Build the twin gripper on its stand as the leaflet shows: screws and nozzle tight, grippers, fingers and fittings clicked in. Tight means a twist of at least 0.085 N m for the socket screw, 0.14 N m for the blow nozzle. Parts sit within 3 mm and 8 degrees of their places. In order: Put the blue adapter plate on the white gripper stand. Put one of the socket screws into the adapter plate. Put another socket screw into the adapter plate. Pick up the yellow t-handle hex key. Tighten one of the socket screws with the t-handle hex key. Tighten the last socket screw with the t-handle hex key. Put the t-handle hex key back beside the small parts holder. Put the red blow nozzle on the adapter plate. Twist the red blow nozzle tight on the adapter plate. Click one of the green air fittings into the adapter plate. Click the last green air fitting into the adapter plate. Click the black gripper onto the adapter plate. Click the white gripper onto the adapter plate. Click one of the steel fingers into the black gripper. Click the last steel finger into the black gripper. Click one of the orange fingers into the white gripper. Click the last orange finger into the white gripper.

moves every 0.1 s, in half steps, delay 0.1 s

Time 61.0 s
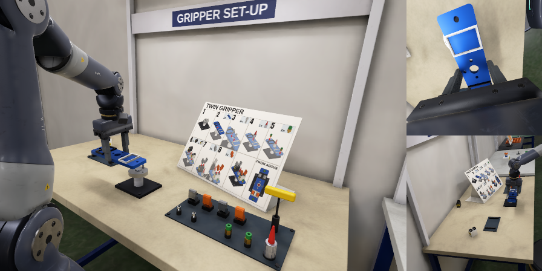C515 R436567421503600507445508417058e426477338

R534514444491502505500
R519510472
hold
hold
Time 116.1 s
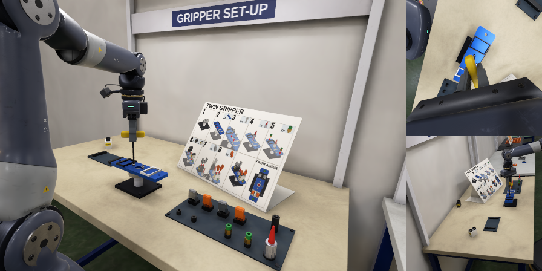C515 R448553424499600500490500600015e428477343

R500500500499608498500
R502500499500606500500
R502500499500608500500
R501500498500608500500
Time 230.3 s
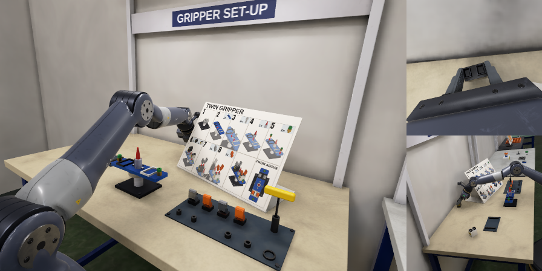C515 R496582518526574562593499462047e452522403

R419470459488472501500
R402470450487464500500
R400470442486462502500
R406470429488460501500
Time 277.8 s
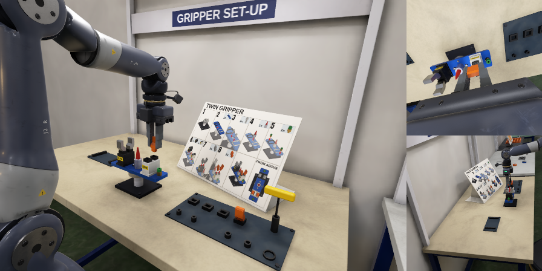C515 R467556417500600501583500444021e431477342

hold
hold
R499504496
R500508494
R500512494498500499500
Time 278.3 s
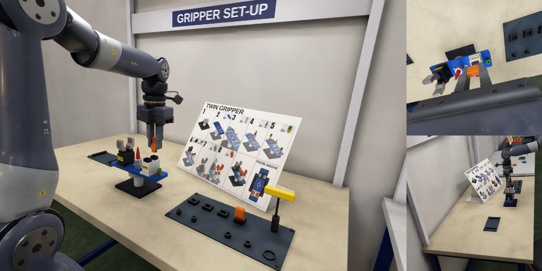C515 R467556417500600500583500444021e431477342

R500512494
R501514496
R501512498
R499514498
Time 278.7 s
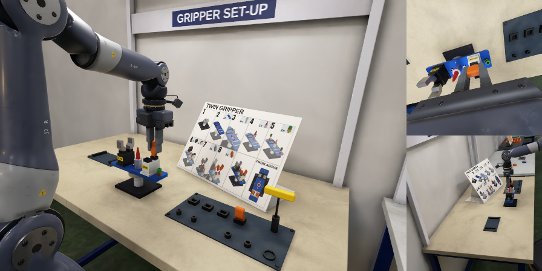C515 R467559416501600499583499444021e431477343

R499514498
hold
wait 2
R501506498
R500510500
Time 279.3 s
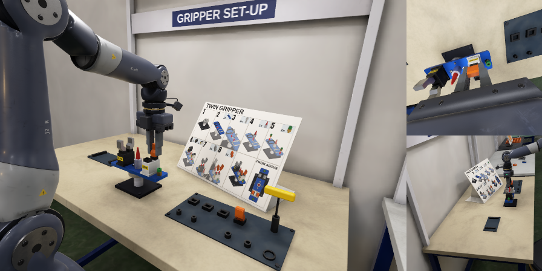C515 R467561416501600499583499444021e431477343

R500516500
R500518500
R499518498
hold
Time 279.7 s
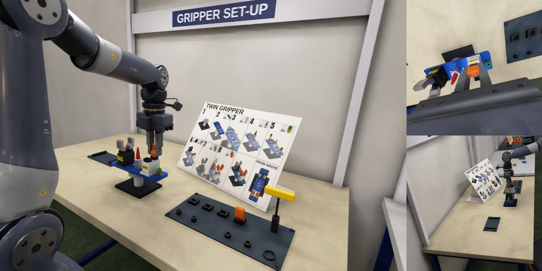C515 R467561416501600500583499444021e431477343

hold
R499512498
R499506498
R499498498
R499494498
R499492498
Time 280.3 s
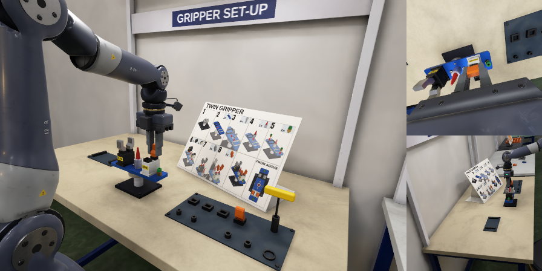C515 R467561416501600500583499444021e431477343

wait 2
R500494500
R500496500498500501511
hold
R499500498
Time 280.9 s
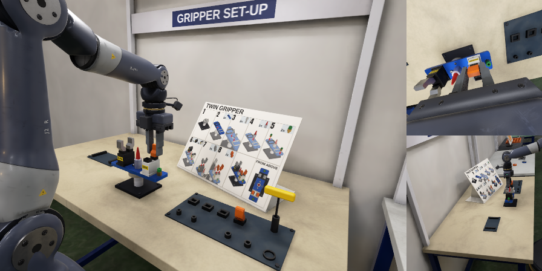C515 R467561416501600500583499444032e431477343

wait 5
R501500498
hold
R501500498
hold
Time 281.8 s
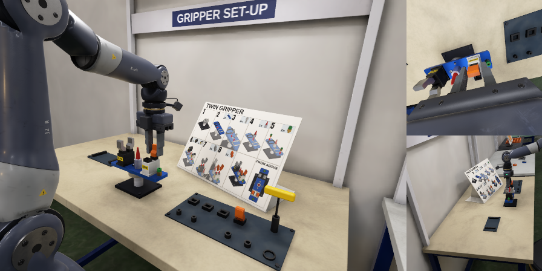C515 R467561416501600499583499444032e431477343

hold
R501476498502500499500
R507452496504500499504
R523438485509500495500
R543434471514500490500
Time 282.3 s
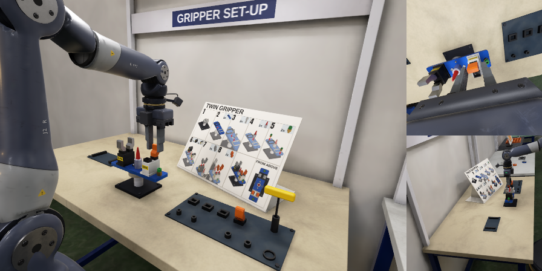C515 R468556416501600501583499444036e430477341

R569448451519500486500
R584474440519500488500
R592496436519500488500
R594510435519500486500
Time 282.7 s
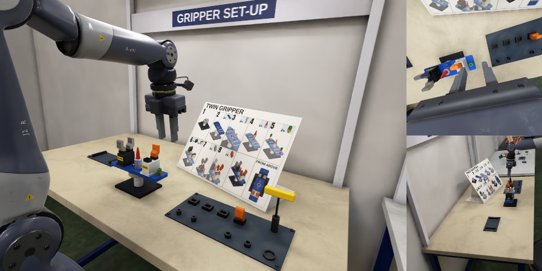C515 R484545405510598515583500444036e425476329

R594522435521502486500
R592534436521502486500
R590544438520500484500
R585554442518500484500
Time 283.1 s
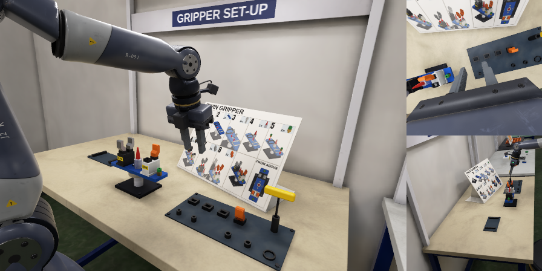C515 R504551391520593530583500444036e423476328

R578566446519500486500
R573574450521500486500
R566578456521502486500
R558578462519502486500
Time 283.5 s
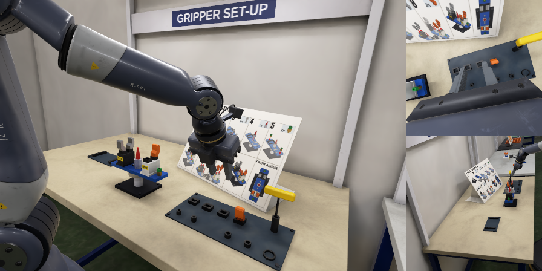C515 R518563381528586542583500445036e430476331

R543566471514502490500
R529550477508502493500
R514526490
hold
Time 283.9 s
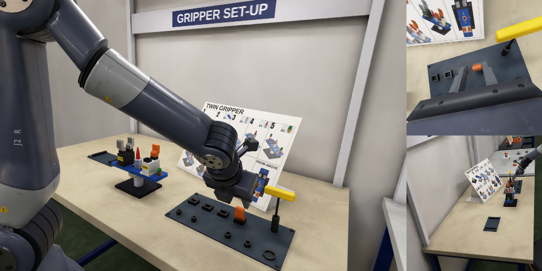C515 R528578373534579551583500444036e443478332

hold
hold
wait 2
R498500501
R499500502
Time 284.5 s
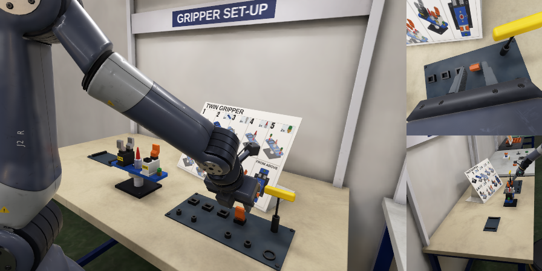C515 R529578373535579551582500443036e443478332

R499500502
hold
hold
R503512503
R507524508
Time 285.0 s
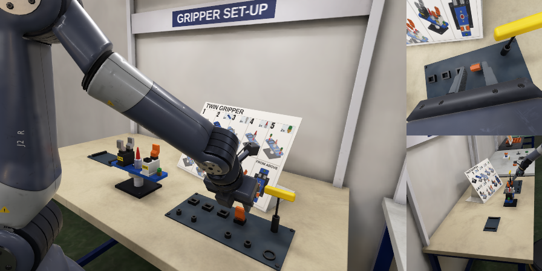C515 R528578374535579551582500443036e443478332

R510530514
R510528514
R507526510
R504520505
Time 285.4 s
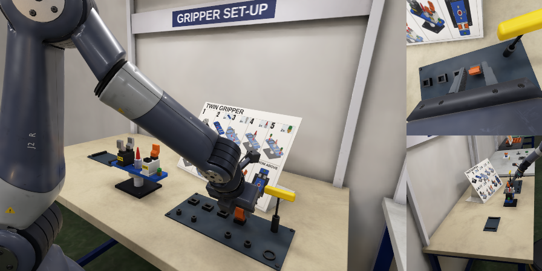C515 R530584376535579551582500443036e449480334

R502510501
hold
hold
R498498501499500498464
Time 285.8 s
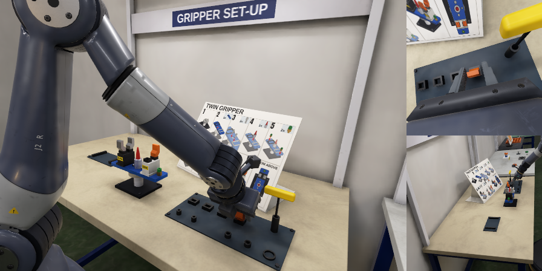C515 R531587377535579551582500443036e452480335

hold
hold
hold
hold
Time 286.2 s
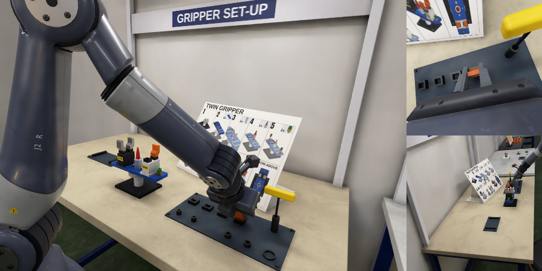C515 R531587377535579551582499443022e452480335

hold
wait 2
R496480501
R487460506
R459452518
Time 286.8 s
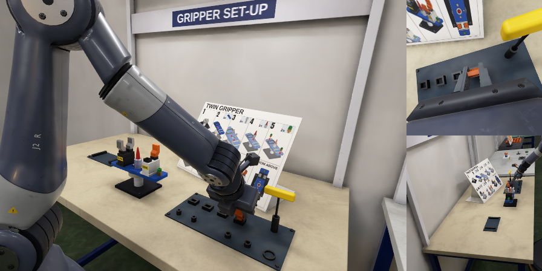C515 R530583378535579551582499443021e448479334

R432458532
R412458542
R401456546502498501500
R397456547
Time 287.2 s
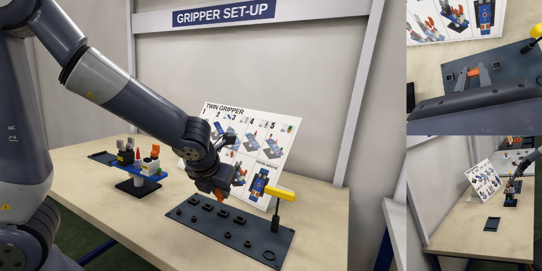C515 R512573386536578551582499443021e429476331

R396456549
R396456549
R398456549499498502500
R398454549
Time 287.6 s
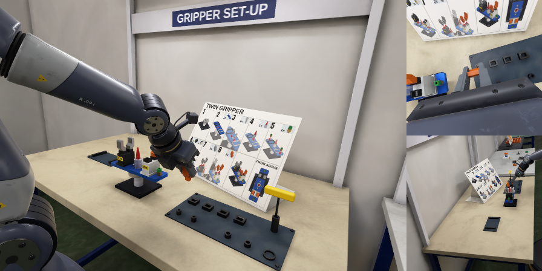C515 R493565396536578551583499444021e415477322

R398454549
R401456548
R415464544
R435482534
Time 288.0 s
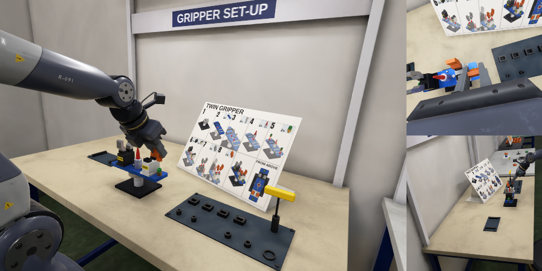C515 R469554407535578551583500444021e413480305

R458502521
R481506512
hold
hold
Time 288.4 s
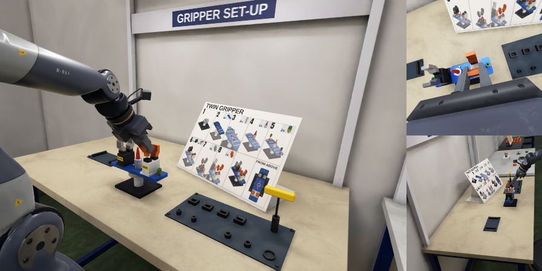C515 R463554410534578552583500444021e416480304

hold
hold
hold
R502500499
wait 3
R502506501
R503510503
R501514504
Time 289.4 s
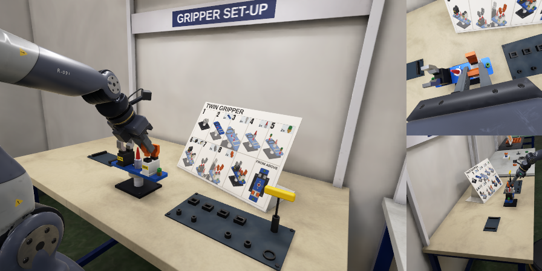C515 R463555410534579552583500445021e416480306

R501516502
R500516500
R502514499
R502510499
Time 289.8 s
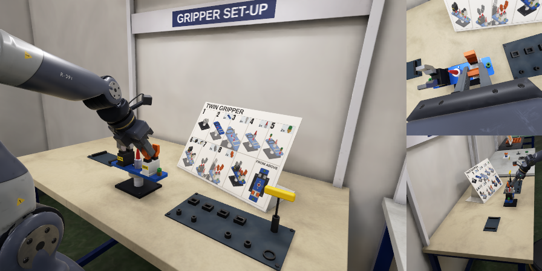C515 R463558411534578552583500445021e417479307

hold
hold
R500508500
R501512498
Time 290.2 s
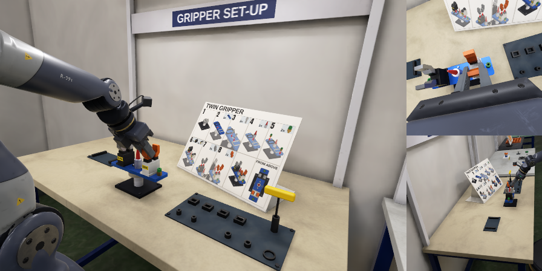C515 R463559411534578552583500445021e417479307

R501516498
R502520499
hold
hold
R502508499
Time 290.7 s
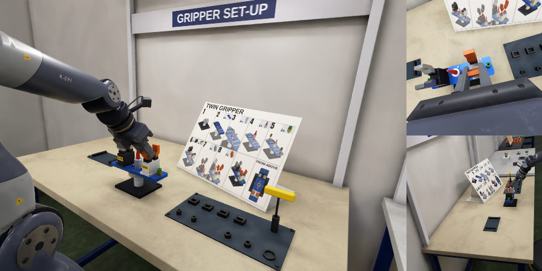C515 R463559411535578553583500445021e417479307

R502498499
R501496498
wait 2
R502498499
R502500499500500500511
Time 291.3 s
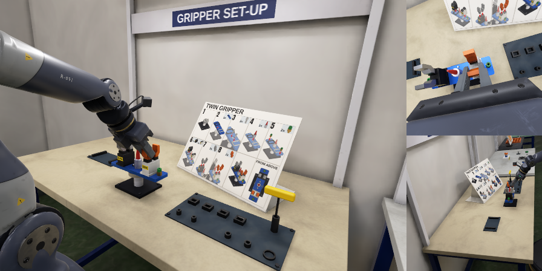C515 R463559411534578552583500445021e417479307

hold
hold
hold
hold
hold
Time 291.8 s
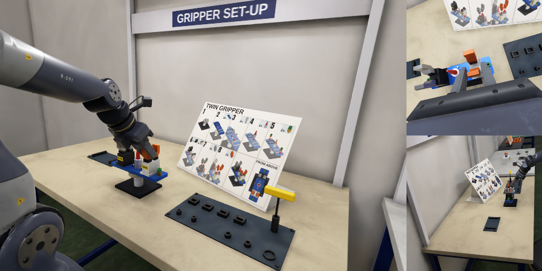C515 R463559411534578552583500445032e417479307

R499478498
R499456496500500500540
R495436489500500500540
R493426483500500500540
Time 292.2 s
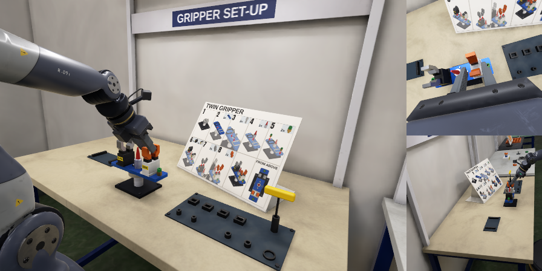C515 R463553410535578552583500445037e416480305

R492436479500500500540
R492458481500500500540
R497478490500500500540
R499492498500500500540
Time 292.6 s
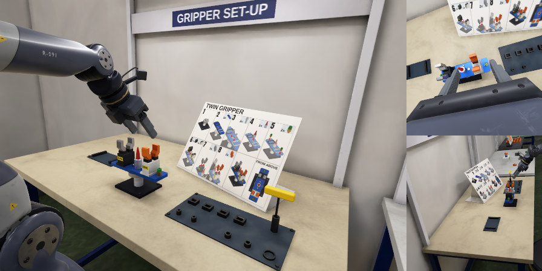C515 R461541406535578552583500445073e414483297

R502500499498500501532
hold
hold
hold
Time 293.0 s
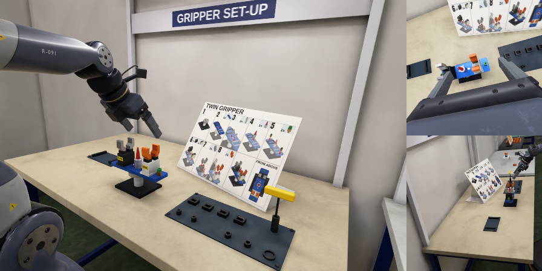C515 R461540406534579551583500445109e413483296

hold
hold
hold
hold
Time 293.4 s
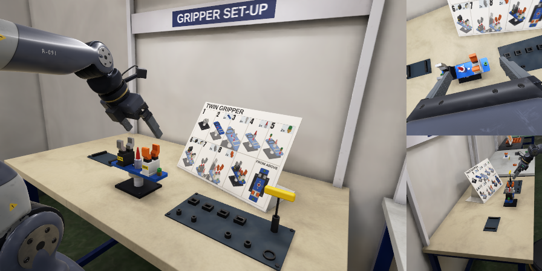C515 R461541406534579551583500445110e413483296

hold
hold
hold
hold
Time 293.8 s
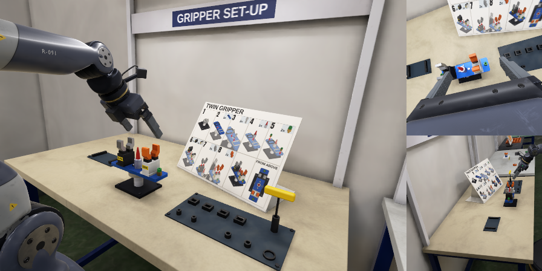C515 R461541406534579551583500445110e413483296

done
